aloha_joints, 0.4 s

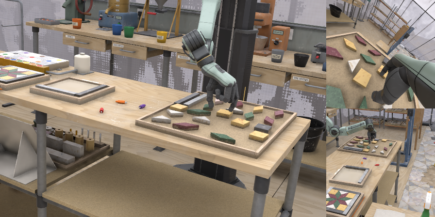R joints -31 35 76 37 -98 -66, 533 426 68, -1 2 -100, -29 96 2, 37, tips 19 18 148, 20 94 150, 8 52 90, -13 49 80. Torso joints 664. Base. Camera 1836 1289 535, -71 -63 -31, -68 73 8
[-0.546, 0.607, 1.334, 0.651, -1.712, -1.145, 0.32, 0.019, 0.018, 0.148, 0.020, 0.094, 0.150, 0.008, 0.052, 0.090, -0.013, 0.049, 0.080, 0.664, 0.000, 0.000, 0.000]

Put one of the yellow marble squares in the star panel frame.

[-0.570, 0.506, 1.513, 0.657, -1.770, -1.093, 0.32, 0.019, 0.017, 0.148, 0.020, 0.095, 0.150, 0.008, 0.052, 0.090, -0.013, 0.049, 0.079, 0.664, 0.000, 0.000, -0.001]
